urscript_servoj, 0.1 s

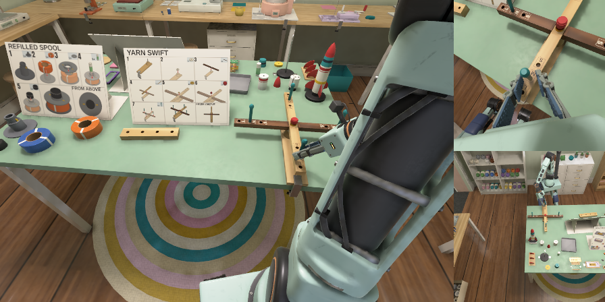R joints 25 13 -25 128 56 48 60, 405 -192 101, 48 26 -83, 48 -88 0, 34. Torso joints 262. Base. Camera -2 122 598, 67 -11 -74, -16 -99 0
servoj([0.4342, 0.2289, -0.4397, 2.2403, 0.9845, 0.8334, 1.0465])
rq_move(192)
set_torso([0.262])
set_base([0.000, 0.000, 0.0000])

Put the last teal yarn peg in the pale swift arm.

servoj([0.4303, 0.2058, -0.4478, 2.2355, 0.9545, 0.8462, 1.0768])
set_base([0.000, 0.000, 0.0004])
